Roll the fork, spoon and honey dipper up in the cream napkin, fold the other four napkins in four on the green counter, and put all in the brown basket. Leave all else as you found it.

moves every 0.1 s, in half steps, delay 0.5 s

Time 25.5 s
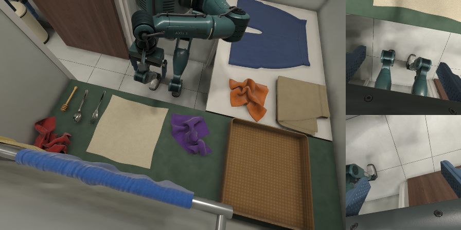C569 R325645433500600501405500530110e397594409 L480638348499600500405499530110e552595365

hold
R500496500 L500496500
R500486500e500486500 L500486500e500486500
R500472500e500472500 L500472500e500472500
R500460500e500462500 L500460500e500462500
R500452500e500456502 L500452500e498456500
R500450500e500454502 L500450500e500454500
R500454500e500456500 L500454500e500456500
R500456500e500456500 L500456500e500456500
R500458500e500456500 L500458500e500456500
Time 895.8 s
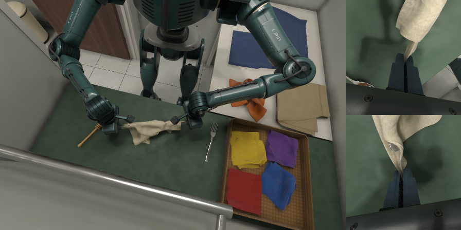C569 R444673300501600500509500400003e399625359 L523672305498600500475500597002e595598321

R500474502 L502474500
R500480500 L500480500
R498484500e494484494 L500486500
Re494486494
R500498500
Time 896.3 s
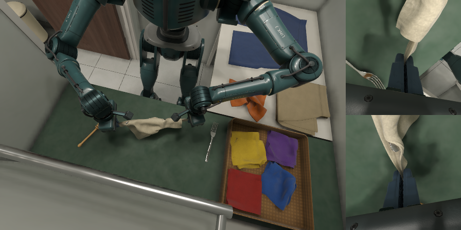C569 R444664300501600500509500400003e398622357 L523664305498600500475500597002e596594321

hold
hold
hold
hold
hold
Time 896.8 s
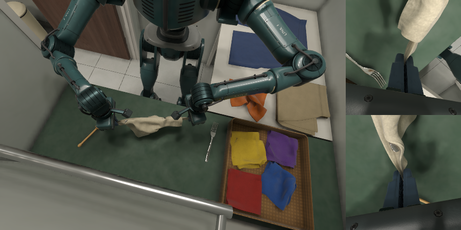C569 R444661300501600500509500400003e397620356 L523661305498600500475500597002e596593321

hold
hold
hold
hold
hold
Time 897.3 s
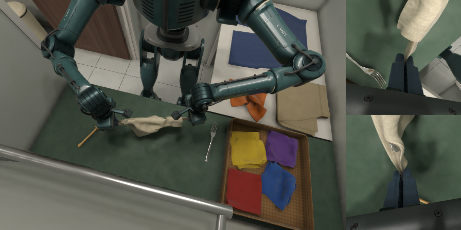C569 R444661300501600500509500400003e398620356 L523661305498600500475500597002e596593321

hold
hold
hold
hold
hold
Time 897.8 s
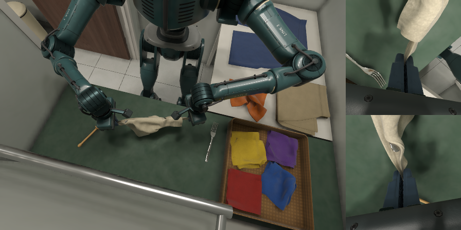C569 R445661300501600500509500400003e398620356 L523661305498600500474500597002e596593321

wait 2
R498506500 L500506500
R498512500 L500512500
R498520500 L502520500
R500526500 L502526500e494504498
R500528500 L500528500
R498528500 L500526498
R498526500 L500526500
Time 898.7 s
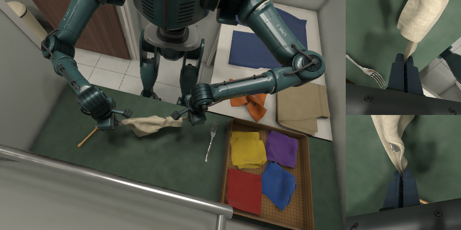C569 R444662300501600500509500400003e398620356 L523662305498600500474499597002e596594321

R500522500 L502522500
R500518500 L502518500
R498512500 L500512500
R498506500 L500506500
hold
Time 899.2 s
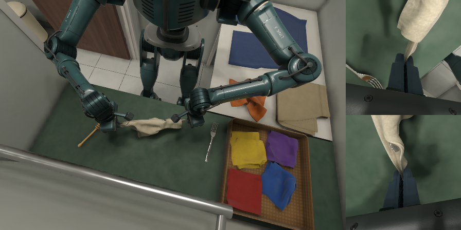C569 R444669300501600500509500400003e398623358 L523669305498600500474499597002e595596321

hold
hold
hold
hold
R494500500
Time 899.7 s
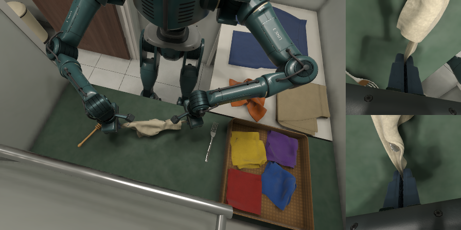C569 R444672300501600500509500400003e398624358 L523672305498600500475500597002e595597321

R492500498
R490498498
R490498498500502502500
R490498500
R490500500
R488500498
R488500498
R488500500
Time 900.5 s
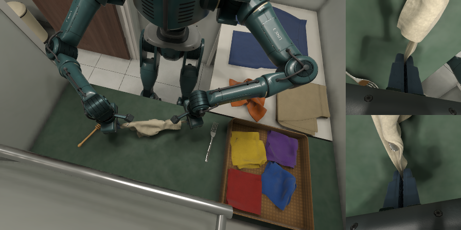C569 R443672300501600500509500400003e398624359 L523672305498600500475500597002e595597321

R486500500
R486498498
R486498498
R484500500
R502500500500500502500 L500500500500500500500
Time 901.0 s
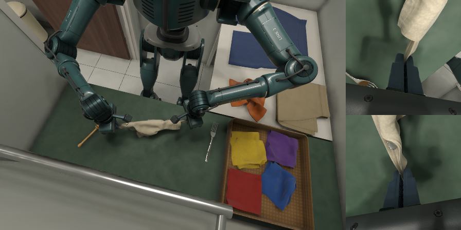C569 R442672299501600500509500400003e397623359 L522672305498600500475499597002e595597321

hold
hold
hold
hold
R498500500
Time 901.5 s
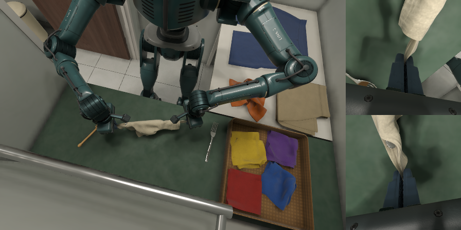C569 R440672299501600500509500400003e397623359 L522672305497600500475499597002e595598321

hold
hold
hold
hold
L504500500
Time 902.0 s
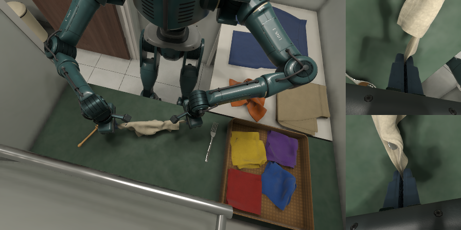C569 R441672299501600500509500400003e397623359 L522672305497600500475499597002e595598321

R496500500
R494500500 L506500500
R494500500 L506500500
R492498500 L508500500
L508500500
R492500500 L508500500
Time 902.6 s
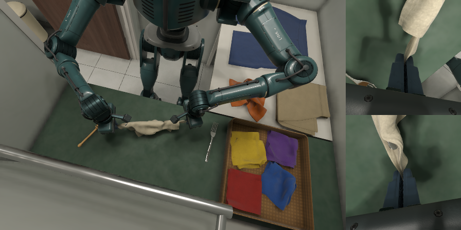C569 R441672299501600500509500400003e397623359 L522672305497600500475499597002e595598321

R490500500
L508500500
hold
hold
hold
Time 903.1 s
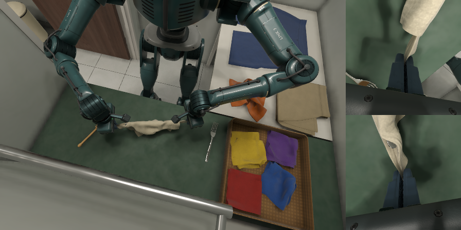C569 R441672299501600500509500400003e396623360 L523672305496600500475499597002e596597322

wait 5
R490500500
R488500500 L508500500
R488500498 L510500500
R486500498 L512500502
L514502502
R484498500 L514502500
L514502500
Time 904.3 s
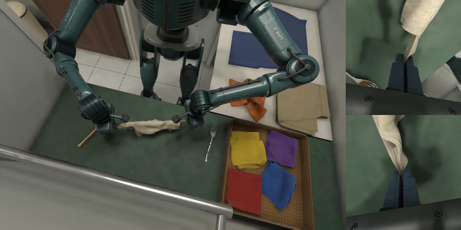C569 R440672300501600500509500400003e396623360 L523671305496600500475499597002e596597322

R482500498 L516502500
R482500498
L514502500
hold
R488500500 L510500500
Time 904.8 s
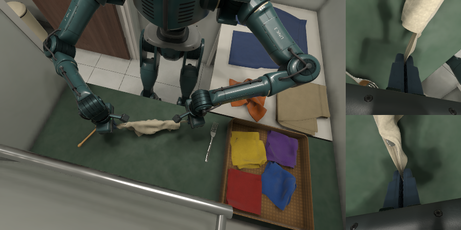C569 R440672299502600500509500400003e396623360 L524671305496600500475499597002e597597322

hold
hold
hold
hold
hold
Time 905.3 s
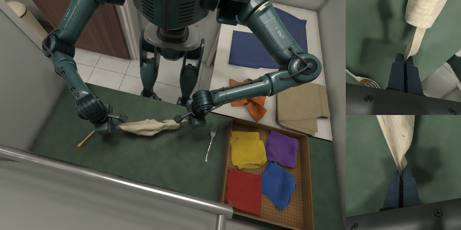C569 R439672299502600500509500400003e395623360 L525672305496600500475499597002e598597323

hold
R490498498
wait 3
R488500498 L510502500
L512502500
R486500500 L514500502
R484498500 L514500502
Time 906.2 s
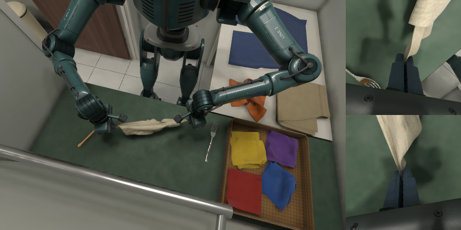C569 R438672299502600500509500400003e395623360 L525671305496600500475499597002e598597323

R482498498 L514502500
R482500498 L516502500
R482500498 L518502500
R482500498
R480498498 L516502500
L516502500
hold
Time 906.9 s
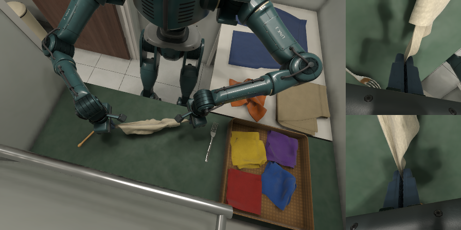C569 R438672299502600500509500400003e395623361 L526671305495600500476499597002e599597323

hold
hold
hold
hold
R484500498
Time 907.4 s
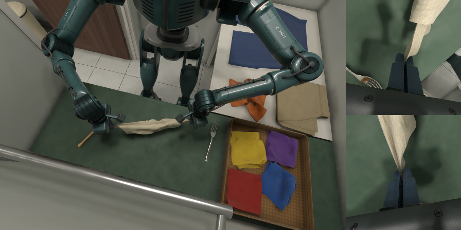C569 R437672299503600500510500400003e394623361 L526671305495600500476499597002e599597324

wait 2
R488500498 L510502500
R494500500 L506502500
R500500500 L500502498
R506500500 L494502498
R510500500 L490500498
R516498500 L486500498
R518498502 L484500498
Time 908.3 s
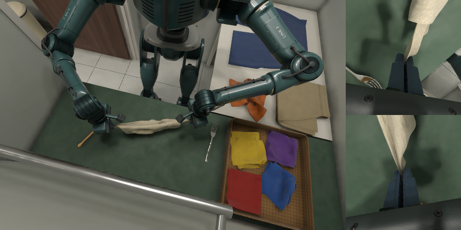C569 R437672299502600500509500400003e395623361 L526671305495600500476499597002e599597324

R520500502 L484500498
R518500500 L484498500
R516500500 L486500500
R512500500 L490500498
R510500502 L492500498
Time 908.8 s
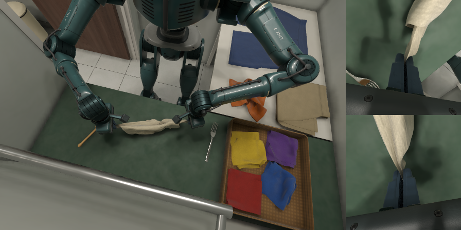C569 R441672299501600500509500400003e397623359 L523672305497600500475499597002e595598321

hold
R502500500
hold
hold
hold
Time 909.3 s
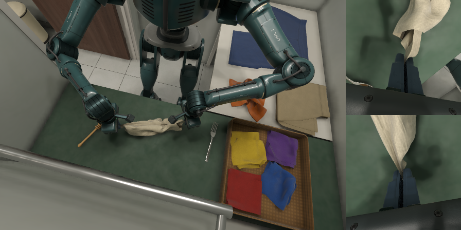C569 R445672300500600500509500400003e399624358 L520672304497600500475499597002e592598320

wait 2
R502492500500500498500
R504482500500500494500 L500504500
R504472500500500490500 L502506500500500498500
R508466500500500488500 L502508502
R510464498500500486500 L502510500500500498500
